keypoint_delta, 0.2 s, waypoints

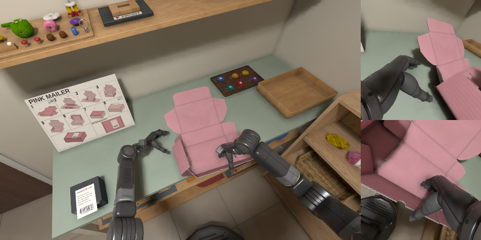R 181 783 325, 2 92 -39, -28 38 88, 92, tips 15 -8 124, 21 99 126, 5 99 125, -12 96 122, -27 97 106. L -104 780 439, 80 60 8, 9 0 -100, 96, tips 15 10 123, 21 -104 125, 4 -104 125, -13 -105 121, -28 -103 103. Base. Camera 1640, -4 80 60, 100 4 0

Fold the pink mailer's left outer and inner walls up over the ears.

R501506500496503510505495482t499506501i500500500m499499501r500500500l500500500 L515502520493501492513494484t500500500i500500500m500500500r500500500l500500500
